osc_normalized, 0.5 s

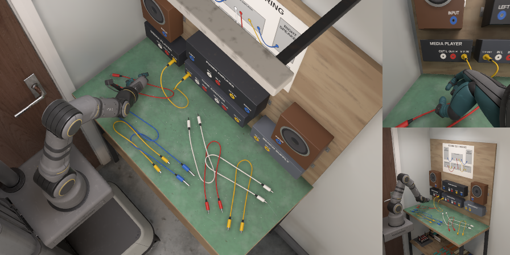R 504 168 76, 23 68 -70, 96 -27 6, 10, tips 15 24 90, 14 55 92, 5 36 62. Base. Camera 93 -588 1593, 26 28 -92, 74 -68 0

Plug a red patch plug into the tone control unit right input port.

[-0.080, 0.059, -0.057, -0.028, 0.030, 0.540, 0.75, 0.000, 0.000, 0.000, 0.000, 0.000, 0.000, 0.000, 0.000, 0.000, 0.000, 0.000, 0.000]
